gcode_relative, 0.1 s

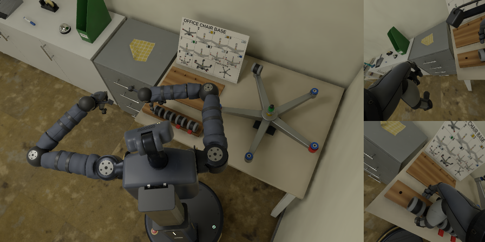R 493 59 890, -17 11 -98, 83 -52 -21, 62, tips 15 8 124, 23 85 126, 7 85 126, -10 40 66, -22 39 60. L 460 309 992, 0 0 -100, -100 4 0, 28, tips 16 -17 107, 16 -77 107, 6 -43 74, -10 -40 66, -21 -39 60. Base. Camera -367 -190 2300, 47 7 -88, -5 -99 -11

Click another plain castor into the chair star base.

T1 G91 G1 X-0.2 Y-0.2 Z-3.3 A0.0 B0.0 C0.0 S61.5
T1 M100 (thumb) -0.1 1.2 0.5
T2 G91 G1 X0.0 Y0.0 Z0.0 A0.0 B0.0 C0.0 S28.0
